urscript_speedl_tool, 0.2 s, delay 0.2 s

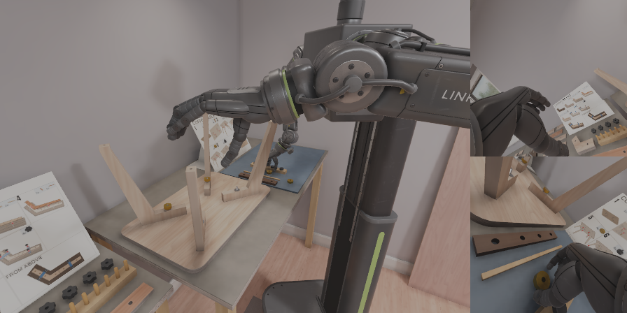R 169 573 1166, 0 100 0, -100 0 4, 25, tips 13 13 104, 13 66 105, 6 36 63, -8 34 55, -18 33 50. L -47 127 340, -51 85 12, 83 52 -20, 67, tips 12 1 105, 17 -79 106, 3 -79 105, -11 -79 102, -23 -80 90. Base. Camera 605, 0 39 92, 100 1 0

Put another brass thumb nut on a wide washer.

speedl(in_tool([0.000, 0.000, 0.000, 0.00, 0.00, 0.00]), a=5) # right
rq_move(182) # right
set_thumb([-0.001, 0.013, 0.000]) # right
set_index([0.000, -0.011, 0.000]) # right
set_middle([0.000, 0.000, 0.000]) # right
set_ring([0.000, 0.000, 0.000]) # right
set_little([0.000, 0.000, 0.000]) # right
speedl(in_tool([0.000, 0.000, 0.000, 0.00, 0.00, 0.00]), a=5) # left
rq_move(44) # left
set_thumb([0.000, 0.000, 0.000]) # left
set_index([0.000, 0.000, 0.000]) # left
set_middle([0.000, 0.000, 0.000]) # left
set_ring([0.000, 0.000, 0.000]) # left
set_little([0.000, 0.000, 0.000]) # left
set_base([0.000, 0.000, 0.00])
